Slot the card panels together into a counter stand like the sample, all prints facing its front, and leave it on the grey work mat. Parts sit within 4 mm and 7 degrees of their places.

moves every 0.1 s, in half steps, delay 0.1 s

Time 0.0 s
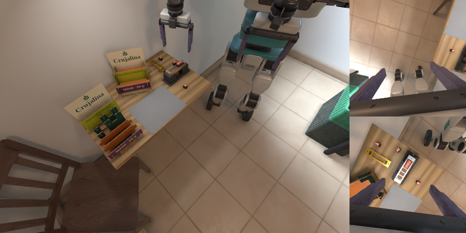C561 R494637431500600500593500463128e490569506 L574616376500600500407500536128e649558373

hold
B501500504
B504500514
B507500528
R501500497 B510500542
R501500497 B514501553
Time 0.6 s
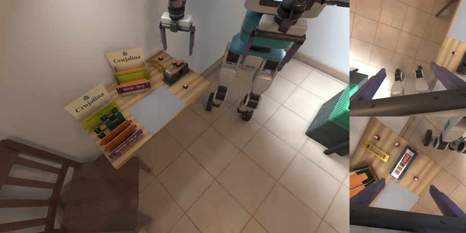C561 R496637422500600500595500469128e488569499 L579616372500600500405500531128e652558373

R501500497 L503500498 B516501562
B517501568
B518501571
B519501572
R502500499 B518501570
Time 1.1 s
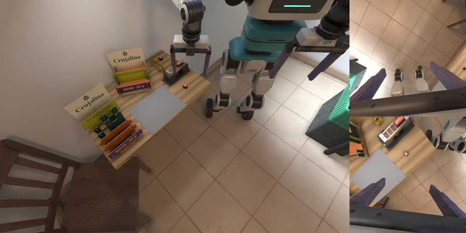C561 R511637382500600500600500493128e484568457 L604616355500600500400500506128e674558374

B516501565
B514501557
B512501547
R498500501 L498500501 B509501534
B505500521
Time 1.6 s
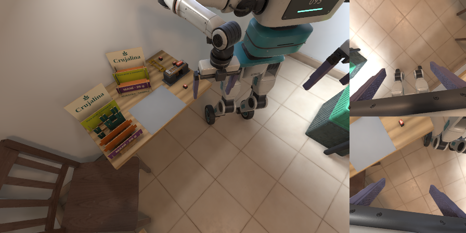C561 R532637352500600500599500515128e490568417 L629616346500600500401500484128e694558380

B502500508
R497500502 L497498502 B504500497
B510500489
B517500483
B524499476
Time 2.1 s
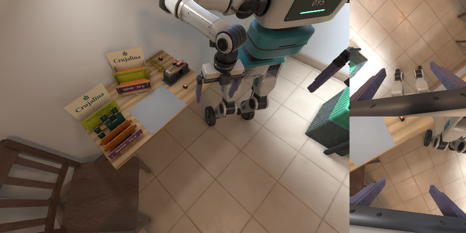C561 R532637348500600500599500516128e491569411 L630615342500600500401500484128e696558379

R500500500 L499502498 B530499470
B536499464
R498502501 B542499459
L499500498 B548498454
B552497449
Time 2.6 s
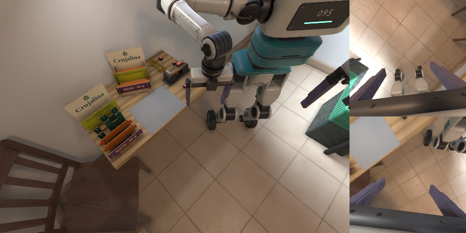C561 R521637342500600500600500503128e489570410 L617616323500600500400500497128e688558353

B556497444
B560497440
B564496437
L499502498 B566496434
B568496432
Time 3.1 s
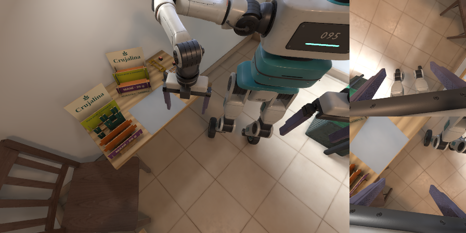C561 R501637335500600500598500480128e484570408 L589616294500600500402500520128e666558309

R499500503 B570495430
B571495430
B571495430
R498500501 B571496430
B570496430
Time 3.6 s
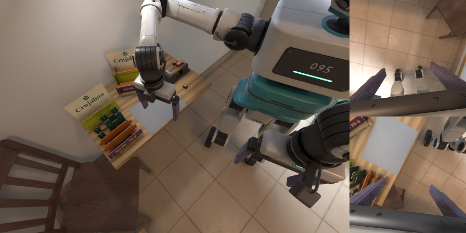C561 R475637333500600500589500454128e479571408 L549616270500600500411500545128e628558264

B568496432
B566495435
B563496437
B559497440
R500500500 B555497445
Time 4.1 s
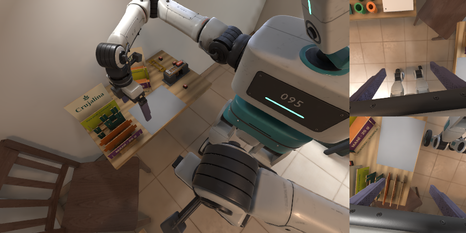C561 R451637337500600500575500433128e473571409 L507616257500600500425500566128e580558231

B551497450
B546498454
B541499459
B535499465
B529499472
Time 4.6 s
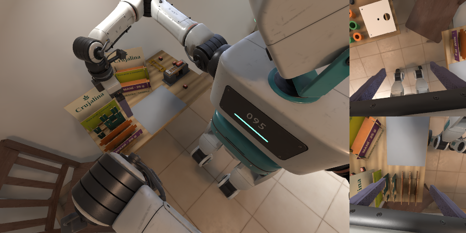C561 R434637344500600500562500421128e470570410 L476616255500600500438500579128e541558216

R500500500 B522500478
B516500484
R503498498 L503498498 B509500491
B503500496
B500500495
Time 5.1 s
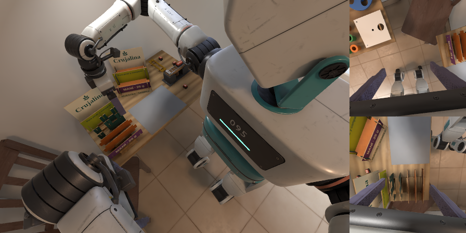C561 R429637346500600500556500417128e468569411 L465616256500600500443500582128e525558211

B501500488
B502500480
R498502501 B503500473
B504500466
L499500503 B505500458
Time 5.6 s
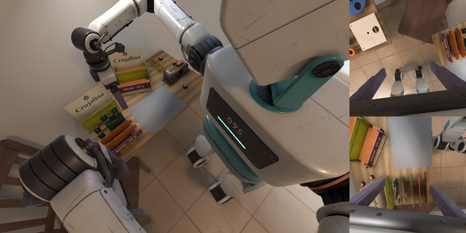C561 R431637355500600500550500414128e473569415 L461616262500600500449500586128e519558213

R499500503 B506500452
B506500446
B506499441
B507499436
B507500431
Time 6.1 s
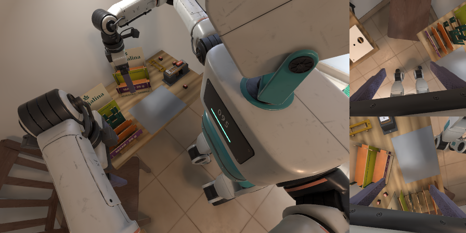C561 R441637379500600500532500405128e493570429 L450616282500600500468500595128e498558222

B507500427
B508499424
L501500502 B508499421
R501500502 B508500419
B509500419
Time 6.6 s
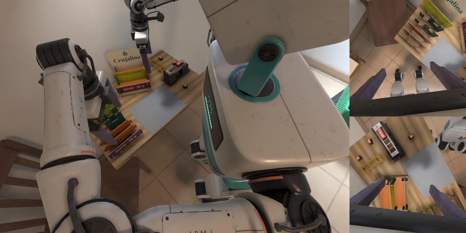C561 R462637409500600500503500400128e525570442 L443616313500600500496500600128e472558241

B509499418
B509499418
B508499419
B508499421
B508500423
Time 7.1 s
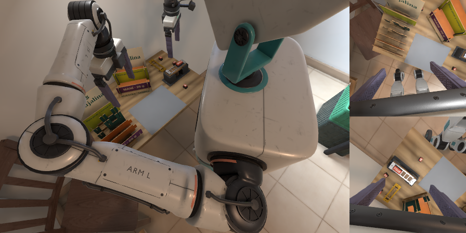C561 R493637433500600500472500404128e564571444 L446616348500600500528500596128e451558270

B508500426
B507500430
R500500500 B507499434
B506499439
B506500444
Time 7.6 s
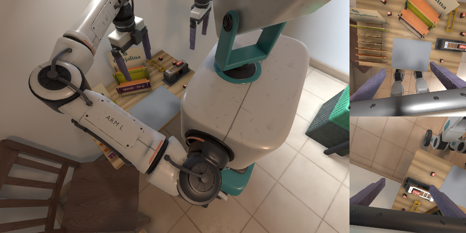C561 R526637445500600500447500415128e597571436 L457616375500600500552500585128e441558300

B505500450
R499500498 B505500457
B504500464
L499500498 B503500470
B502500477
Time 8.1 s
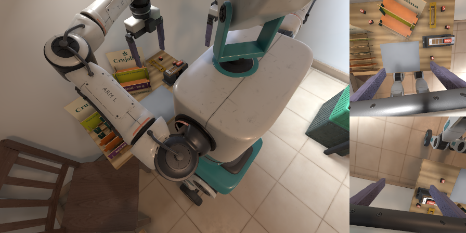C561 R547637447500600500434500425128e617570426 L467616391500600500566500575128e439558321

R500500500 B502500485
R497500499 L497500499 B501500493
hold
hold
hold
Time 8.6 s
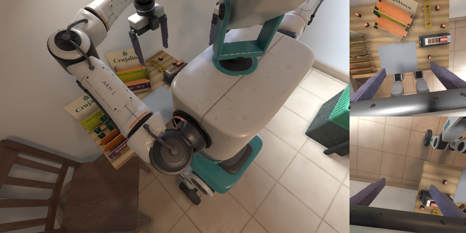C561 R551637447500600500431500428128e622569423 L470616394500600500569500572128e438558326

hold
R497502499498500501460 L497502499500498500460
R488512491497506506460 L486506492500492500460
R475524480494512513460 L470514485500484500460
R452544465485520522460 L446526473500470500460
R434558453477526532460 L425536462500458500460
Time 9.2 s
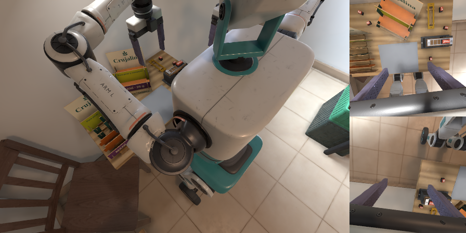C561 R548640445495600497428495431105e623572423 L467617392500600500564500577103e436559324

R423564445472528536460 L415540456500452500460
R418562445472528536460e509580492 L412540456500450500460
R417558444470528536475e506578487 L412540456500450500478
R415554440470528536500e509590479 L412542456500450500500
R414548439471528537500e506596471 L412542456498450501500
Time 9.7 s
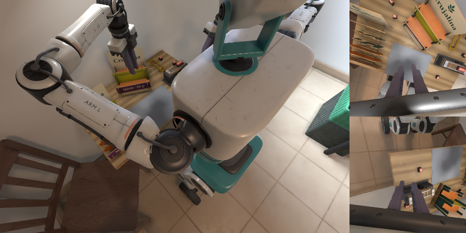C561 R528656431461590478421456458021e625593421 L444628381500600501525499597022e424564308

R415542436471526537500 L414540455498450501500
R415536436470522533500 L412540456500450500500
R414528434469518527500 L412540456500450500500e483516454
R410522436470514520500 L412542456500450500500e487514457
R410516439470508512500 L413540457500452500500
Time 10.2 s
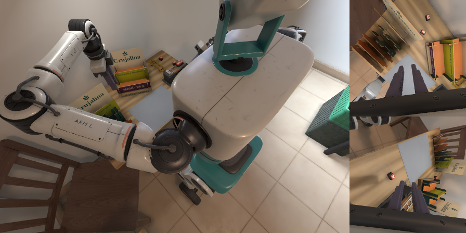C561 R504667413431564468434425493021e623620413 L420639368500600500477500597022e417570293

R409508441470504503500 L412542456498452501500
R406504445472500495500 L415546456499452503500
R404500449473500490500 L425558462501458502500
R402496454474502487500 L441570469500466500500
R403492459474506483500e387534500 L464566481500480500500
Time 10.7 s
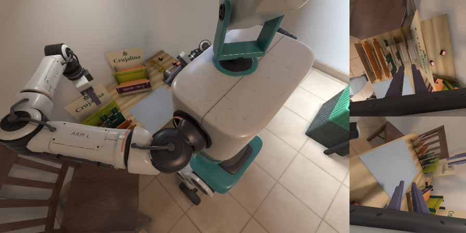C561 R478669397428553455435426517021e600640412 L397653357500600500437500577022e415576284

R403490459473508481500 L484552493501492502500
R404486458474510478500 L495528499
R405482460472512475500 L500510500
R404480461471516473500 L501500502500500500500
R404478458470518471500
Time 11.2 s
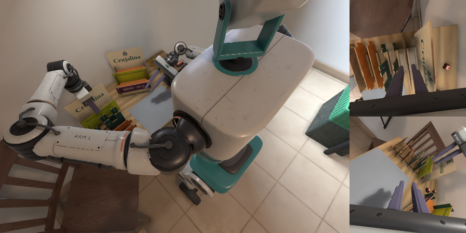C561 R451666385435553446424447539021e568645412 L392664354500600500429500571022e414582284

R406478452469522467500
R409482450468524465500e396478467
R414498446469524467500e404480458
R422514443472524468500e417480455
R441524453483518478500
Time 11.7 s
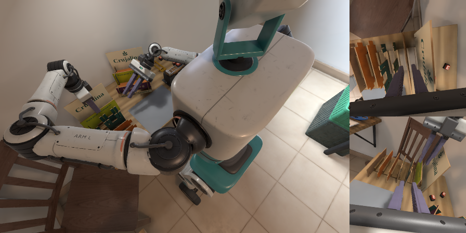C561 R425662371441556441424487564021e538640405 L392664354500600500429500571022e414581284

R463528468495510491500
R482520485
R495506496500502500500
hold
hold
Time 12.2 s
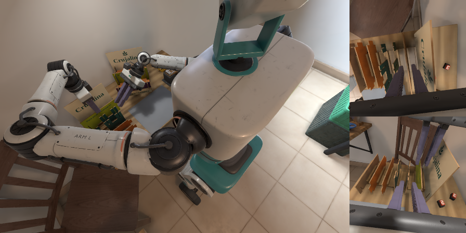C561 R416667363442557442429500571021e529638398 L392664354500600500429500571022e414582284

R493508492 L499516498
R486516480 L498532497
R478522473 L499540498
R476526474 L500536500
R477522476 L500522500
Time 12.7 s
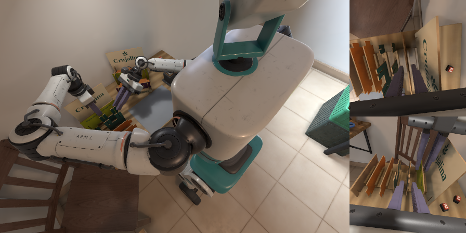C561 R412670359442557442429500571021e527637396 L392671354500600500429500571022e414584285

R480518481
R490510490
R498504497
hold
hold
R498500501500500500478 L500500500500500500478
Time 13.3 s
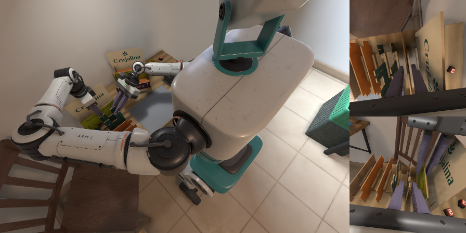C561 R409674356442557442429500571021e523636392 L392672354500600500429500571022e414585285

R497500502
hold
hold
hold
hold
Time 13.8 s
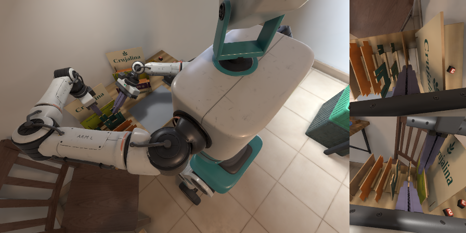C561 R409674356442557442429500571002e523636392 L392672354500600500429500571002e414585285

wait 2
R501480502
R506464506 L500496500
R526470525 L500476500
R546486545 L500448500
R564494563e558526536 L500420500
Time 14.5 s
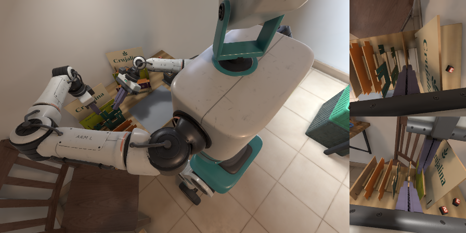C561 R413668360442558443429500571002e525636395 L391669354500600500429500571002e414585284

R571498572 L500400500
R576500576 L500392500e505446497
R576500576 L505398501500504500500e505454497
R576500576 L525428507498516501500e504470500
R578500573 L545464511498530501500e503484501
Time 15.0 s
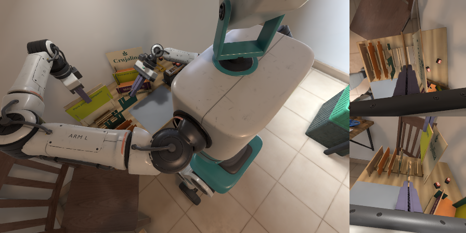C561 R433668380442557442429500571002e543642406 L393642354500600501431499573002e415573282

R587504559 L566488515499544498500e502490503
R593504537 L580498519499554498500
R595506496 L587502519500558500500
R591508457 L588502521500560500500
R584510433 L587502519499560498500
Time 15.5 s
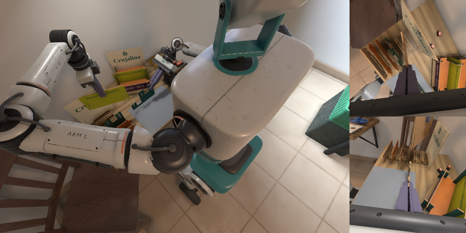C561 R457669388442557442430500571002e566644412 L413639359499600500472500596002e415570283

R577510426e582518474 L585502520501558497500
R576510424e580516470 L586502522501558497500
R573508426 L588500521499558498500
R560506440 L588500521500558500500
R542506457 L585502520500558500500e511490540
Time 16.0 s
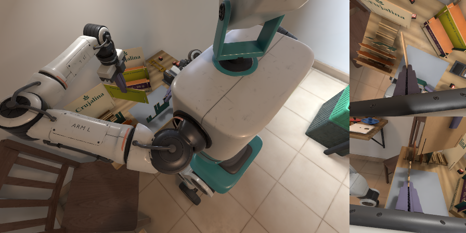C561 R479671369442557442430500571002e590648406 L437640365500600500528500596002e417570291

R521504476 L584502521500558500500
R507502492500500500500 L580502519499554498500
L561508514501540497500
L537514509502526499500
L516510504500512500500
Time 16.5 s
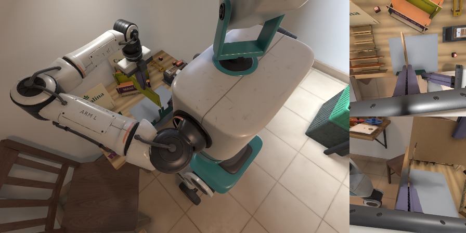C561 R483672364442557442429500571002e596648404 L457641369500600500568500573002e420569303

L505504501
hold
hold
R500514500 L498520501
R500524500 L498542504
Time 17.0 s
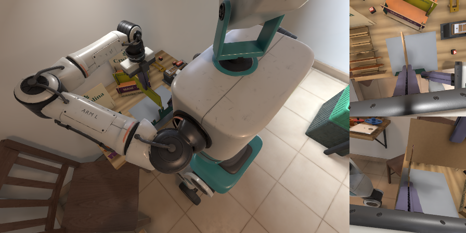C561 R483672364442557442429500571002e596648404 L458642370500600500571500571002e421570304

R500518500 L498560501
L500566500502500499500
L500570500
R500500500 L500570500
L500568500
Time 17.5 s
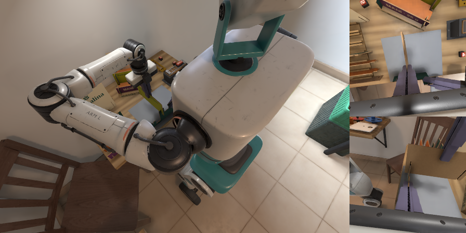C561 R483675364442557442429500571002e596648403 L458660370500600500571500571002e420578306

L500564500e502524508
L500552500e502520508
L500534500
L500518500
hold
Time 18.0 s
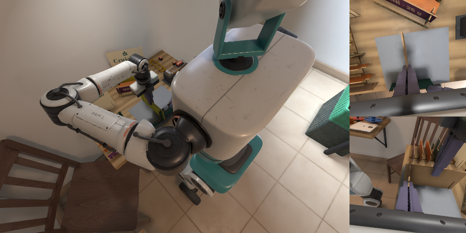C561 R483675364442557442429500571002e596648403 L458674370500600501571499571002e420585308

hold
L500500500500500500520
hold
hold
hold
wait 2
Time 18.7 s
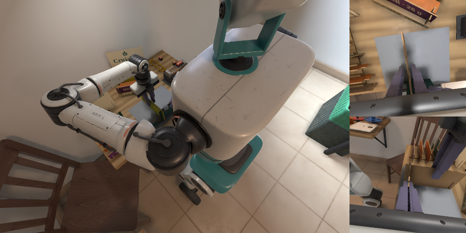C561 R483675364442557442429500571002e596648403 L458674370500600500571499571022e420585308

L500496500
L500474500
L499450498
L491438492499494498500
L478438482499486494500
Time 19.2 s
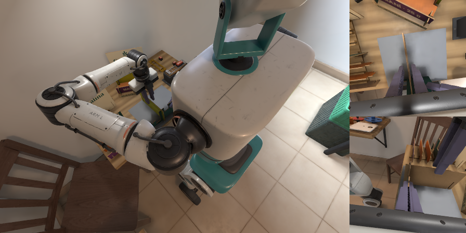C561 R483675364442557442429500571002e596648403 L458667370500600501570499571022e420583307

L452460465500472488500
L430486446500458484500
L419498438499450482500
L415498436498448480500
L415498436500448479500e495508395
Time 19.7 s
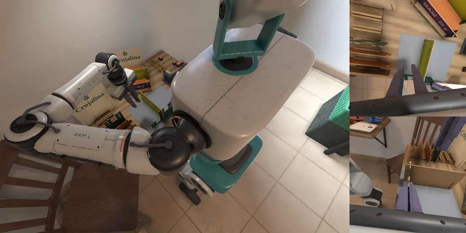C561 R483675364442557442429500571002e596648403 L441659357513599503541492591022e414581286

L415498436500448479500e503506404
L413498437498448480500e508508417
R500496500 L413496437499448482500e512510424
R500478500 L412496440499448482500e514510432
R500460500 L411496438498448480500e517508444
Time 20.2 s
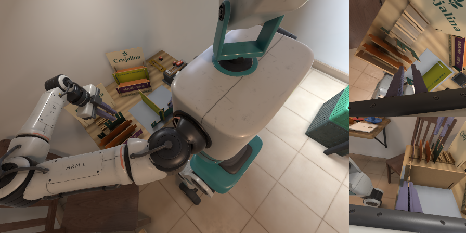C561 R483674364442557442430500571002e596648403 L417658340528595514490489599022e415583260

R500444500 L411498438498448480500e513508454
R500432500 L412498440499448482500e510508462
R500428500 L414504443499448482500e508506474
R500426500 L424518451499450482500e503508489
R500426500 L455550477499462487500
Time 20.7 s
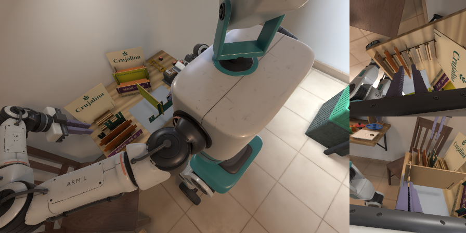C561 R483657364442558443430500571002e593646408 L393658323535589530442496581022e419586249

R499428498 L489578504500476491500
R499438498 L511576519500488496500
R500452500 L518556520
R502472499 L511530512
hold
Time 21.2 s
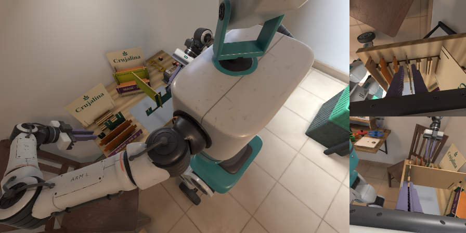C561 R483641364442558443430500571002e585642415 L392675325536586535429501571022e418591251

R500500500498500501500 L500500500
hold
hold
L509518508
L519536517
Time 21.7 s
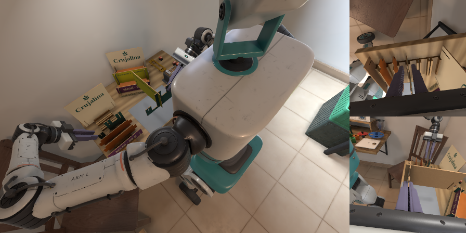C561 R483640364442557442430500571002e585642415 L392676325535587535429500571022e418592251

L521544520
L517542518
L509526508
hold
hold
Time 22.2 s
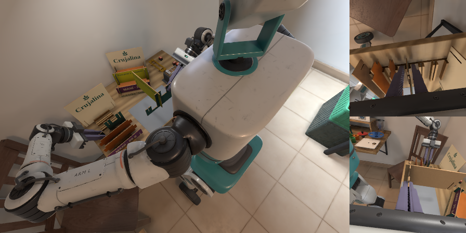C561 R483640364442557442430500571002e585642415 L396685329536587535429500571022e418595254

hold
hold
L501500502500500500478
hold
L500500500
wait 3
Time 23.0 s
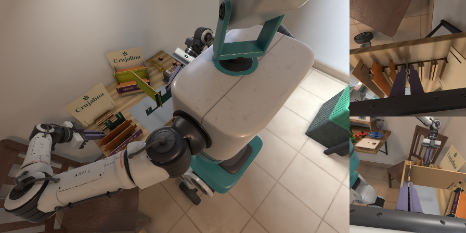C561 R483640364442557442430500571002e585642415 L396685329536587535429500571002e418595254

L500490500
L500472500
L510468513
L526480533
L542492554e494490517
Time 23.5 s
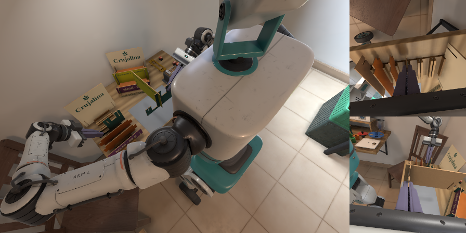C561 R483640364442557442430500571002e585642415 L397680330535587535429500571002e418594253

L556498569
L564500579
L566502582
L566502582
L565502581
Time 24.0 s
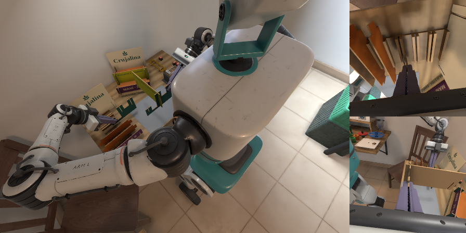C561 R483640364442557442430500571002e585642415 L412680349536587535429501571002e416593261

L564506579e494500561
L564510579
L557512571
L544512553
L525506532
